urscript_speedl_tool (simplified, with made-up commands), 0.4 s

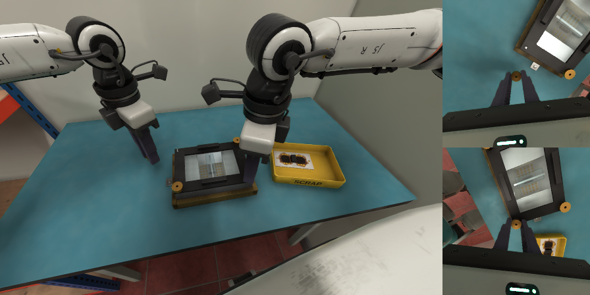R 68 325 225, 1 100 0, 29 0 96, 23. L -186 336 285, 0 100 0, 75 0 -66, 24. Base. Camera 406, 0 73 68, 100 0 0

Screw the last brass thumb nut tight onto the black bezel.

right: speedl(in_tool([-0.001, 0.001, 0.020, 0.00, 0.00, 0.00]), a=5)
right: rq_move(228)
left: speedl(in_tool([0.050, 0.028, -0.071, 0.01, 0.00, -1.85]), a=5)
left: rq_move(226)
set_base([0.000, 0.000, 0.000])
